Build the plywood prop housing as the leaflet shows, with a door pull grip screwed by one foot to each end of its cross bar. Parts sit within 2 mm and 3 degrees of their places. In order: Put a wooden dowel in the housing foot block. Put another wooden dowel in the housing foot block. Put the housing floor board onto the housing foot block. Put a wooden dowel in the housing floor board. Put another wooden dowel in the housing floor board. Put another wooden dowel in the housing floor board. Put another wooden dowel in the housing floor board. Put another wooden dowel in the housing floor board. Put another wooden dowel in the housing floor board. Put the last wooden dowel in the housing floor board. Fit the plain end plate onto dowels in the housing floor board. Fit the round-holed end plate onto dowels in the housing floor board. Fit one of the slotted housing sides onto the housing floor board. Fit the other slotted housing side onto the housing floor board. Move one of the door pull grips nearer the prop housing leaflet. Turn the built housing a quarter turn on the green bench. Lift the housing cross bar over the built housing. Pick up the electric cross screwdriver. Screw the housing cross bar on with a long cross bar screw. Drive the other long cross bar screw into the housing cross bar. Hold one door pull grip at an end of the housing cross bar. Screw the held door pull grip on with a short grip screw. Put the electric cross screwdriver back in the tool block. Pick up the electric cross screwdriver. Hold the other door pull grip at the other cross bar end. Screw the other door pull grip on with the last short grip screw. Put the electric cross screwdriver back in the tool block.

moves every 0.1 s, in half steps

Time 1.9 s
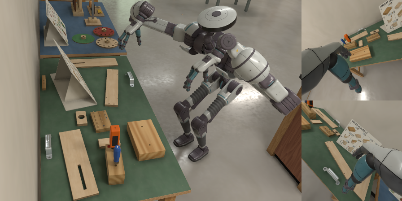C536 R493705675501600499419500441119t521486652i530630654m506630655e500701795 L583688553501600500581500559119t521514652i530370654m506370654e699691537

hold
R500496500 L500496500
R500488500e497500495 L501488502e492502497
R503478501e497496490 L501478502e487498495
R503468501e498486492 L500468500e487488495
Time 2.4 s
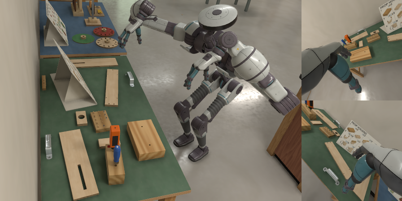C536 R494702675501600499419500441119t521486652i530630654m506630655e499700793 L583685553500600500581500559119t521514652i530370654m506370654e697691536

R501460502e500476491 L502460499e486480498
R500450500e499470489 L503450501e483476497
R499442498e498464486 L501442502e479470499
R500444500e498462487 L500444500e481466498
R500450500e501464493 L500452500498500501500e487468500
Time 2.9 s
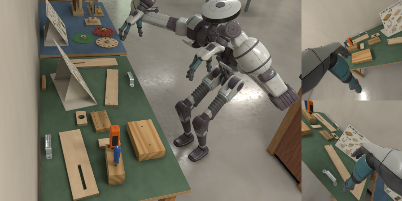C536 R494689675501600499419500441119t521486652i530630654m506630655e499692791 L584673553500600500581500559119t521514652i530370654m506370654e693684536

R500456500e503464496 L498456501e492466502
R500454500e503462496 L500454500e489464501
R500452500499500503500e503460496 L500450500e489462501
R500456500e503462496 L500456500e492464502
R500460500e503464496 L500460500e494466501
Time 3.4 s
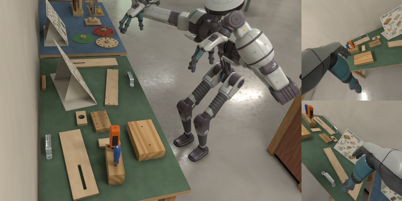C536 R494676675500600499419499441119t521486652i530630654m506630655e499682789 L584660553500600499581501559119t521514652i530370654m506370654e691675536

R500460500e503464496 L500460500e492470502
R500456500e503460496 L500456500e492466502
R500452500e503458496 L500454500e492462502
R500454500e503458496 L500454500e492462502
R500458500e504462498 L500458500e493466503
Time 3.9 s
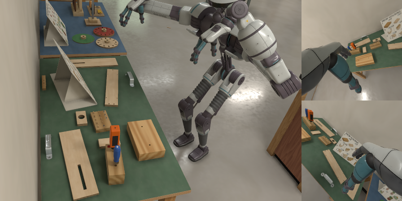C536 R494665675500600499419499441119t521486652i530630654m506630655e500672789 L584648553500600499581501559119t521514652i530370654m506370654e689666537

R500456500e504460498 L500456500e495464503
R500454500e504458500 L500456500e495462504
R500452500e504454500 L500452500e495460504
R500454500e507454501 L500454500e495460504
R500456500e508454503 L500456500e496460506
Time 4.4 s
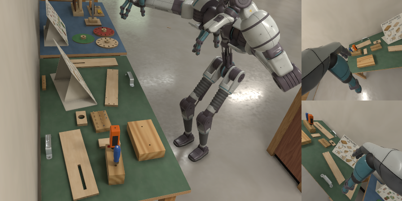C536 R494653675500600499419499441119t521486652i530630654m506630655e501661788 L584636553500600499581501559119t521514652i530370654m506370654e687656538

R500458500e509454505 L500458500e499462507
R500464500e512456506 L500464500e502464508
R500474500e512462507 L500474500e503470507
R500486500502500499500e509476505 L497486499502500499500e498486505
R497498499501500497500e502494499 L496500497e490502503
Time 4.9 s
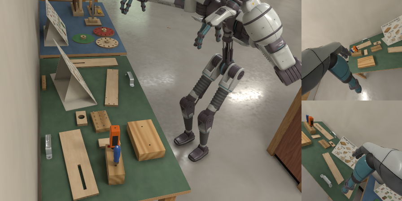C536 R494646675500600499420500441119t521486652i530630654m506630655e504651790 L584629553500600500581500559119t521514652i530370654m506370654e688648539

R496502497
L497502499499500498500
hold
hold
hold
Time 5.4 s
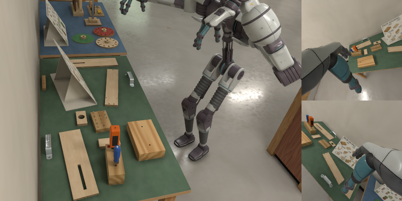C536 R493646675501600499420500441119t521486652i530630654m506630655e504651789 L583630553501600500581499559119t521514652i530370654m506370654e686649539

B501502500
B504506499
B509511497
B513516496
B517521495
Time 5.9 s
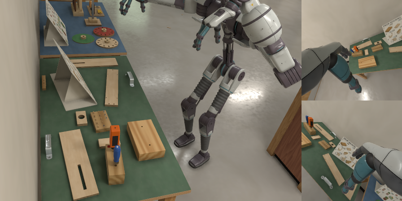C536 R493646670501600499419500441119t521486652i530630654m506630655e504651786 L582630548501600500581500558119t521514652i530370654m506370654e685649534

B520526495
B522529494
B525532493
B527535492
B529537491
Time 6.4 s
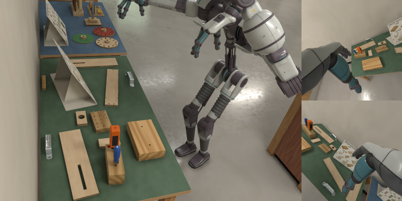C536 R492646654501600499418500443119t521486652i530630654m506630655e505651770 L577630529501600500583500556119t521514652i530370654m506370654e680649514

B530538491
B530538491
R500500500 B530539491
B529538491
B528537492
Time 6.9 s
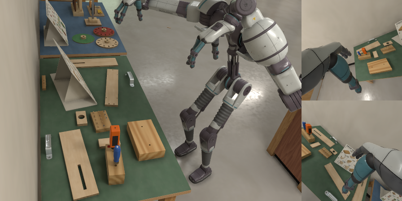C536 R489646636501600499416500446119t521486652i530630654m506630655e506651749 L571630508501600500584499554119t521514652i530370654m506370654e673649488

B527534493
B525531493
B522528493
B519524494
B515520496
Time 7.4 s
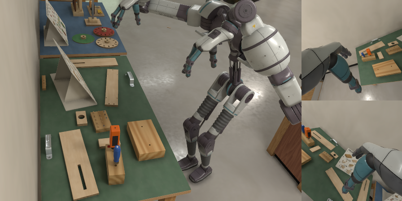C536 R486646618501600499415500448119t521486652i530630654m506630655e507651733 L565630489501600500586499552119t521514652i530370654m506370654e667649468

B511515497
B508510498
B504505499
hold
hold
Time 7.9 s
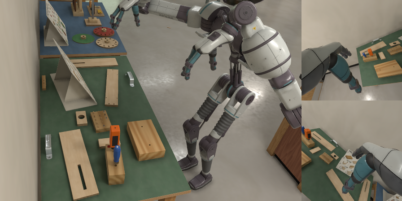C536 R486646615501600499414500448119t521486652i530630654m506630655e507651728 L564630485501600500586499551119t521514652i530370654m506370654e665649462

hold
hold
hold
hold
hold
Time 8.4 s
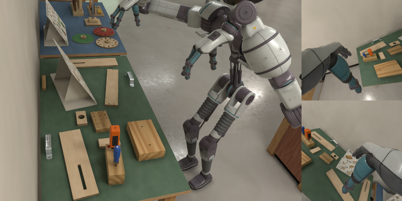C536 R486646615501600499414500448119t521486652i530630654m506630655e507651728 L564630485501600500586499551119t521514652i530370654m506370654e665649462

hold
hold
Li499500500m500503500
Li497500500m500524497
Li494500499m501558479
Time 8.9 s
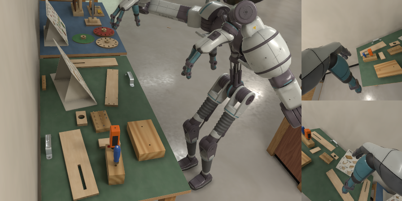C536 R486646615501600499414500448119t521486652i530630654m506630655e507651728 L564630485501600500586500551116t521514652i528371654m506384653e665649462

Li493500499m502569450
Lm502549445
Lm502520460
hold
Lm500501494
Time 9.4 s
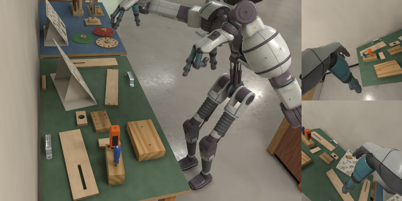C536 R486646615501600499414500448119t521486652i530630654m506630655e507651728 L564630486501600500586500551085t522514652i522371653m508445595e665649462

Lm500500498
hold
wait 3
L486516507t500497501i500510502e500496500
L468536516t500493501i500514502e502494499
L450558524t500490501i500516501e489506501
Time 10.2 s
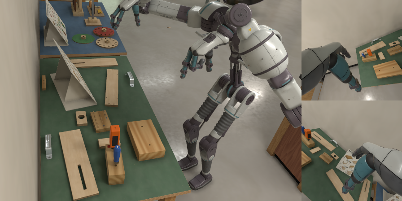C536 R486646615501600499414500448119t521486652i530630654m506630655e507652728 L561633487501600500586499551078t522511653i522379654m508446593e665648462

L438570528500502500500t500489500i500513500e474522501
L432578530498506501500t499490500i499511500
L431582531499510503500t499490500i499510496
L431578531497516504500t500489500i501511490
L431580533497518504500t500490499i502510485
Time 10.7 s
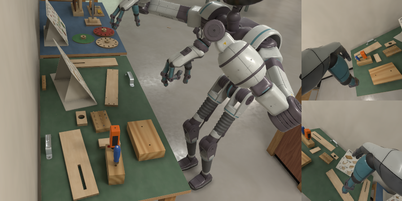C536 R486646615501600499414500448119t521486652i530630654m506630655e507651728 L542655495500600498590500543049t521493653i522401648m508446593e656656463

L431580533497520504500t501489494i503509485
L431580533495520504500t502489486i502509490
L431580531495522504500t503489482i502510496
L431580531495522504500t502492486i502510499
L431580531497522504500t500492492i501510500
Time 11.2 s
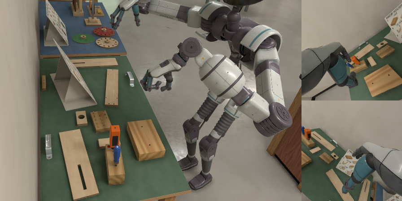C536 R486646615501600499414500448119t521486652i530630654m506630655e507651728 L524675504498600495597503526025t524476635i526417635m508446593e646668466

L431578531497522504500t500491498i501505500
L430578534495522504500t500491499i500505500
L430580534495522504500t500493500i500504500
L430580534495522504500t500493500
L429578532496522506500t500495500i500501500
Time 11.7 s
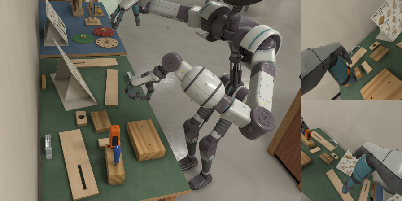C536 R486646615501600499414500448119t521486652i530630654m506630655e507651728 L506695512495600493600506506010t524465634i526424636m508446593e635679471

L429578532496522506500t500497498i501506498m500500498
L429578532497522504500t500502500i500500499m500500499
L429576532497522504500t500499500i500499500m500500501
L429576532495522504500t500500501i500499500m500500501
L429578532495520504500t501491497i501508497m500500498
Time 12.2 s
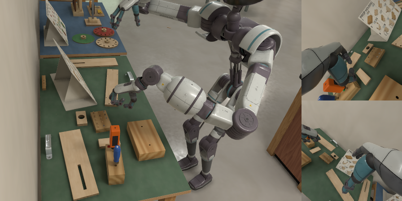C536 R486646615501600499414500448119t521486652i530630654m506630655e507651728 L488715521491599491599508486007t524463633i527425635m508446593e623689479

L429576532495520504500t500499500i500500501m500500499e452528534
L429576532498518505500t500498500m500500501e451524537
L429578532498518505500i499495502m500500502
L429578532497516504500m500500501
R500502500 L431582531497514504500
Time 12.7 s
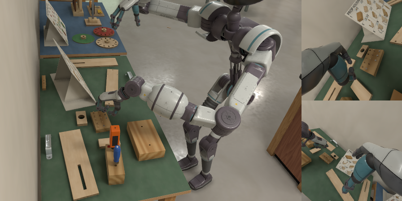C536 R486646615501600499414500448119t521486652i530630654m506630655e507651728 L471733529488599491596509472004t524460633i526424635m509446593e609696490

L433582528497510504500
L445584524
L463576516499502503500
L483566506e493522521
L495544498
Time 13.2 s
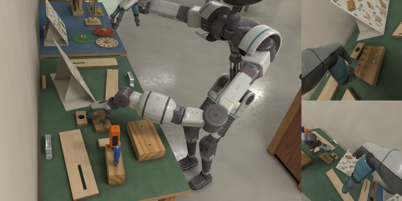C536 R486646615501600499414500448119t521486652i530630654m506630655e507651728 L459755534486599490594510467004t524460633i526424635m509446593e600702500

L501526497
L502514499
L500510500
hold
hold
hold
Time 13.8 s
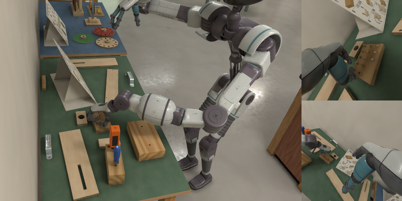C536 R486646615501600499414500448119t521486652i530630654m506630655e507651728 L459757534486598490594511467004t524460633i526424635m509446593e601704501

L504508494
L508516489
L507518492
L503510496
L500506500
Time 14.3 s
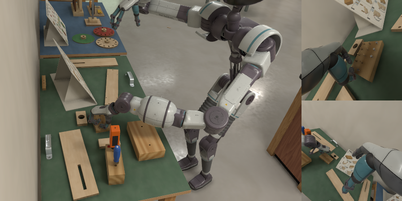C536 R486646615501600499414500448119t521486652i530630654m506630655e507651728 L460760533485598490594511467004t524460633i526424635m509446593e602705501

L500504500
hold
hold
L500502500
hold
L500504500
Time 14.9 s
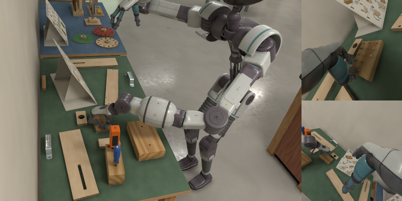C536 R486646615501600499414500448119t521486652i530630654m506630655e507651728 L460761532485598490594511467004t524460633i526424635m509446593e602705501

L500504500
L500506500
L500506500
L500506500
L500504500
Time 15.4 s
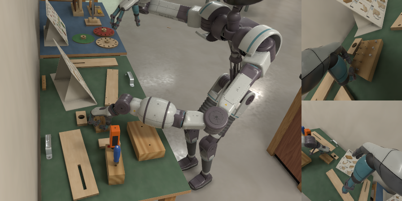C536 R486646615501600499414500448119t521486652i530630654m506630655e507651728 L460762533485598490594511467004t524460633i526424635m509446593e602706502

L500504500
L500506500
L500506500
L500500500
hold
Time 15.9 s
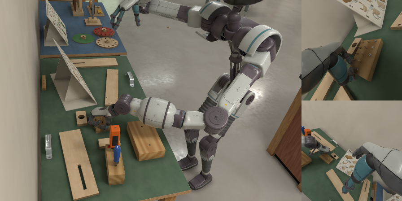C536 R486646615501600499414500448119t521486652i530630654m506630655e507651728 L460763533486598490594511467004t524459633i526424635m509446593e602706502

Lt500501501
hold
hold
hold
hold
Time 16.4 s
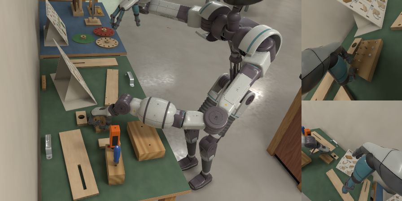C536 R486646615501600499414500448119t521486652i530630654m506630655e507651728 L460763533485598490594511467004t524460633i526424635m509446593e602706502

hold
hold
hold
hold
hold
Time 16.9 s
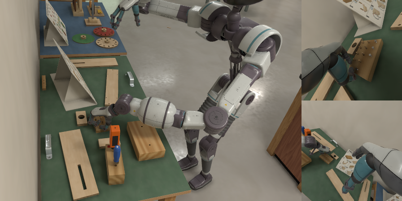C536 R486646615501600499414500448119t521486652i530630654m506630655e507651728 L460763533486598490594511467004t524460633i526424635m509446593e602706502

hold
hold
hold
hold
hold
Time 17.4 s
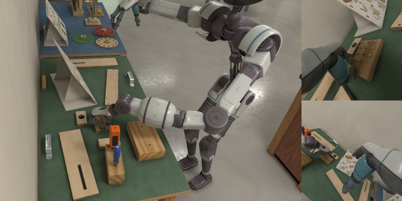C536 R486646615501600499414500448119t521486652i530630654m506630655e507651728 L460763533486598490594511467004t524460633i526424635m509446593e602706502

hold
hold
L499500498
L501500497500498500500t500498500i500502500
Lt500495500i501505500
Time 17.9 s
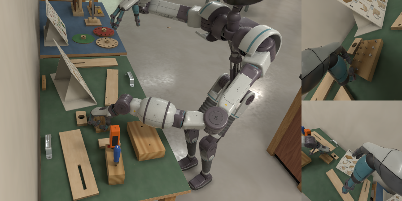C536 R486646615501600499414500448119t521486652i530630654m506630655e507651728 L460763532486598490594511468004t524460633i526424635m509446593e602706502

hold
Lt500496500i501505500
Lt500497500i500505500
Lt500502500i499500500
Lt500500499i500501499m500500499
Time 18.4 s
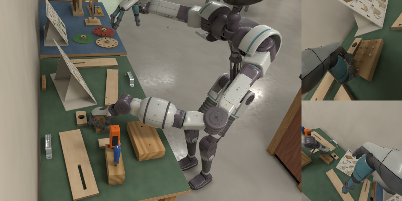C536 R486646615501600499414500448119t521486652i530630654m506630655e507651728 L460762532486598490594511468000t524455634i527430636m509446593e602706502

Lt501497498i501503498m500500496
Lt501495497i501505497
Lm500500496
Lt501495498i501505498m500500496
Lm500500496
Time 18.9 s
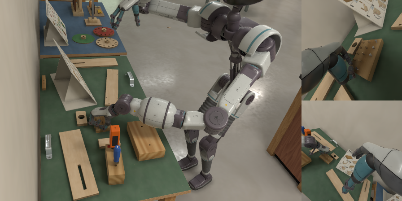C536 R486646615501600499414500448119t521486652i530630654m506630655e507651728 L460763532486598490594511468000t524455632i527431634m509446589e602706502

Lm500500496
Lm500500496
Lm500500496
hold
Lm500500496
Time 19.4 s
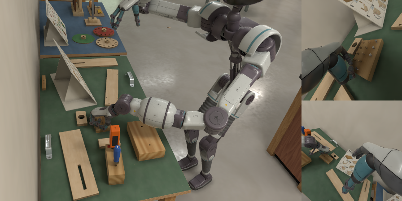C536 R486646615501600499414500448119t521486652i530630654m506630655e507651728 L460763532486598490594511468000t524454632i528431635m509445582e602706502

hold
hold
Lm500499499
hold
hold
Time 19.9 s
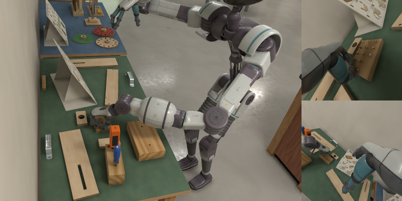C536 R486646615501600499414500448119t521486652i530630654m506630655e507651728 L460763532486598490594511468000t524454632i528431635m509445579e602706502

hold
hold
hold
L500498500
L500488500
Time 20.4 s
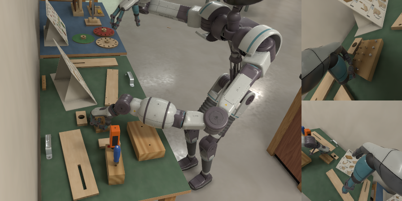C536 R486646615501600499414500448119t521486652i530630654m506630655e507651728 L460763532486598490594511468000t524454632i528431635m509444578e602706502

L500476500
L500464500
L500456500500502500500
L507444497499510498500
L520436490499518498500
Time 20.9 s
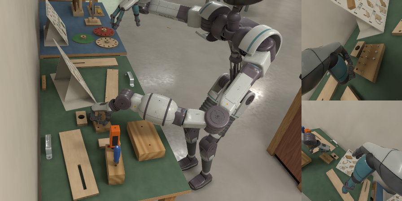C536 R486646615501600499414500448119t521486652i530630654m506630655e507651728 L461753532486598490593510465000t524454632i528431635m509444578e602703499

L545448478499528498500
L572468465499534498500
L592484456501534497500e574484442
L599492452502532499500e582486445
L600494450501530497500
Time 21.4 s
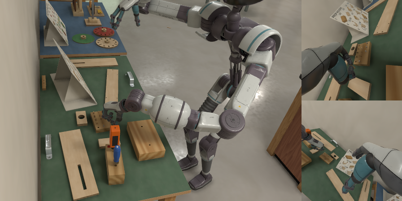C536 R486646615501600499414500448119t521486652i530630654m506630655e507651728 L479745524483598493581509442000t524455632i528431635m509444578e617697486

L599492452501528497500
L600490454501526497500
L598486455501526497500
L597482453500528496500
L597480453502528495500
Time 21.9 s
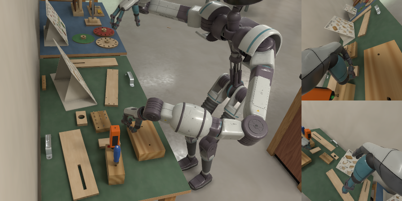C536 R486646615501600499414500448119t521486652i530630654m506630655e507651729 L504741512483598496565508424000t524454632i528431635m509444578e638695477

L599478452502530495500e570474471
L596480454501532497500e565472473
L583496460501534497500
L565516469500534496500
L538538482500526496500
